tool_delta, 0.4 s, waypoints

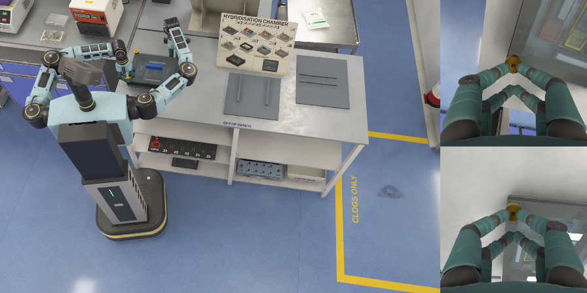R -209 1571 1453, 0 100 0, -3 0 -100, 9, tips 19 -13 131, 19 12 131, -19 5 130, -19 -5 130. L -457 1571 1283, 0 100 0, 99 0 16, 9, tips 19 12 131, 19 -13 131, -19 -4 130, -19 5 130. Base. Camera 1660, 2 88 48, 100 -3 0

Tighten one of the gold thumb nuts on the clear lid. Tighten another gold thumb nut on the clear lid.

R508484501500499625491t499524487i500463475m500469477r500531477 L511484502500499625491t500474485i500536477m500531476r500469477 B500500500
